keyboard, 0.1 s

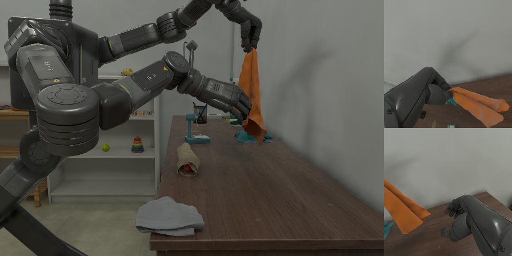R 119 105 857, 37 62 69, 90 -5 -43, 35, tips 15 22 124, 21 72 125, 4 72 125, -13 72 122, -28 74 109. L 189 -67 1026, 12 97 22, -85 22 -48, 0, tips 13 -42 124, 18 -52 126, 3 -48 125, -13 -47 122, -27 -49 110. Base. Camera 1108, 0 18 98, 100 -1 0

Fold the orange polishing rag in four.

R> a2 r1 w4 e2 x1 L> d2 w3 k1 q2
